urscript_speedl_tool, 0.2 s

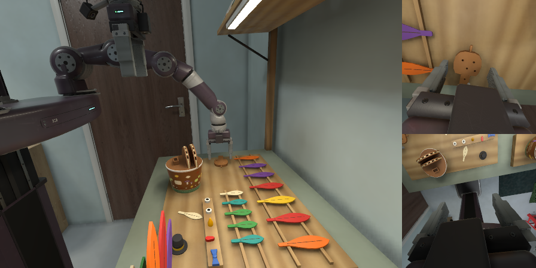R -151 -18 465, 0 100 0, 5 0 -100, 94. L 65 360 805, 1 100 -1, -100 1 7, 84. Base. Camera 413, -2 30 96, 100 6 0

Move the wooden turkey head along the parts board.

speedl(in_tool([0.000, 0.000, 0.000, 0.00, 0.00, 0.00]), a=5) # right
rq_move(0) # right
speedl(in_tool([0.001, -0.002, 0.013, -0.01, -0.02, 0.03]), a=5) # left
rq_move(27) # left
set_base([0.000, 0.000, 0.00])
